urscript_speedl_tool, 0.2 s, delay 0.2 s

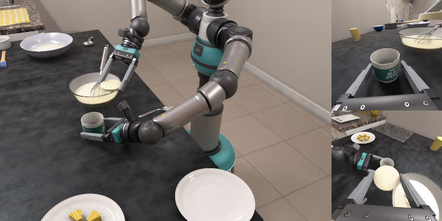R -176 484 860, -39 61 -69, -87 0 49, 74. L -228 593 767, -83 29 47, 49 0 87, 80. Camera 1467, 1 56 83, 100 -1 0

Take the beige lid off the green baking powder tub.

speedl(in_tool([-0.208, -0.003, -0.131, 0.00, 0.00, 0.00]), a=5) # right
rq_move(52) # right
speedl(in_tool([-0.001, 0.005, -0.144, -0.01, -0.01, 0.02]), a=5) # left
rq_move(0) # left
